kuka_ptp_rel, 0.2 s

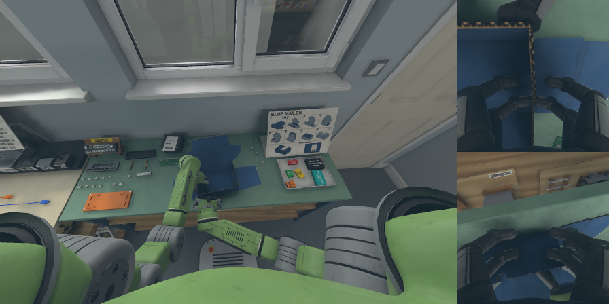R joints -63 -24 34 74 -11 -75 11, 358 92 25, 58 10 -81, 7 98 17, 46, tips 18 -31 131, 18 31 131, -18 28 130, -18 -31 131. L joints -8 -10 32 68 34 -108 -41, 451 149 14, 1 1 -100, -12 99 0, 32, tips 18 24 131, 18 -24 130, -18 -7 130, -18 7 130. Torso joints 827. Base. Camera 102 -4 861, 56 -4 -83, -6 -100 0

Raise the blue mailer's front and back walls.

R: GRIP(46.2)
L: GRIP(30.8)
L: SET_thumb({thumb_x 0.0, thumb_y -0.6, thumb_z 3.5})
L: SET_index({index_x 0.0, index_y 4.2, index_z 1.5})
